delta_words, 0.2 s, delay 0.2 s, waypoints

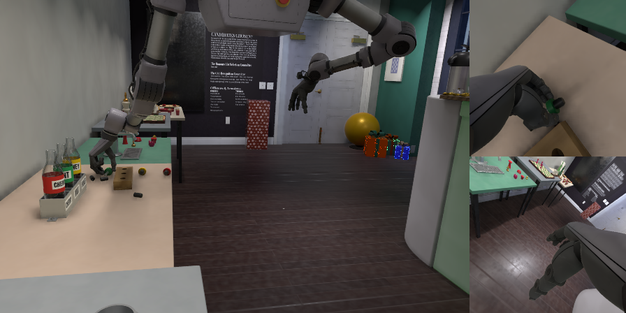R 289 148 1524, 0 100 0, -35 0 94, 96, tips 15 -12 123, 26 105 124, 5 106 125, -16 106 122, -40 102 103. L -516 406 1349, 25 97 2, 96 -25 8, 30, tips 14 -18 125, 22 -62 126, 5 -63 125, -11 -40 66, -27 -37 60. Base. Camera 1188, 1 24 97, 100 -3 0

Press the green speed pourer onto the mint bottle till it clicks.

L right 0 tipaway 0 close 5t500499500i499503500m500508500r500500500l500500500 B500500500
